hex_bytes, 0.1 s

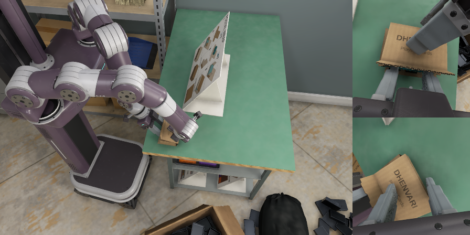R -20 992 600, -18 87 45, 78 40 -47, 52. L -88 999 624, 53 84 -10, -19 1 -98, 44. Base. Camera 1035, -2 83 56, 100 2 0

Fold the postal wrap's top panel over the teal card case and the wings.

7FF7FD7FC7FE8037F573C80080080080080080088D800800800
